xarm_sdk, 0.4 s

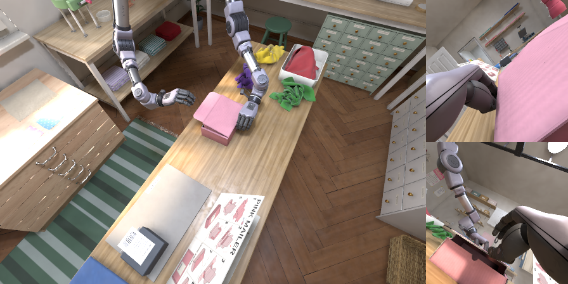R 449 -145 935, 52 75 -42, 24 34 91, 26, tips 15 26 124, 22 67 125, 5 67 125, -13 67 122, -32 67 109. L 650 24 851, 30 -44 -85, -49 69 -53, 0, tips 15 -41 124, 21 -51 126, 5 -50 125, -11 -51 121, -29 -52 110. Base. Camera 1094 -328 1669, -45 20 -87, 45 90 -2
right.set_servo_cartesian([449.0, -144.9, 935.0, 114.6, -0.1, 145.3])
right.set_gripper_position(228)
right.move_thumb(15.3, 26.4, 124.0)
right.move_index(22.2, 66.9, 125.4)
right.move_middle(5.0, 67.3, 125.3)
right.move_ring(-12.6, 67.0, 121.8)
right.move_little(-32.3, 67.4, 109.3)
left.set_servo_cartesian([650.3, 24.2, 850.9, -147.8, -0.1, -145.0])
left.set_gripper_position(0)
left.move_thumb(14.6, -40.6, 124.4)
left.move_index(20.7, -50.9, 125.6)
left.move_middle(5.0, -49.6, 125.4)
left.move_ring(-11.1, -51.1, 121.4)
left.move_little(-29.0, -51.8, 109.7)
base.move(0.0, 0.0, 0.0)

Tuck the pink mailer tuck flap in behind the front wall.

right.set_servo_cartesian([450.7, -143.5, 927.2, 108.2, -0.2, 145.2])
right.set_gripper_position(210)
right.move_thumb(15.3, 27.1, 124.8)
right.move_index(22.1, 66.9, 125.5)
right.move_middle(5.0, 65.8, 124.5)
right.move_ring(-12.9, 67.3, 121.8)
right.move_little(-31.9, 67.1, 109.3)
left.move_thumb(15.0, -44.6, 123.3)
left.move_index(20.7, -47.9, 124.5)
left.move_middle(5.0, -48.1, 124.5)
left.move_ring(-11.5, -51.1, 121.4)
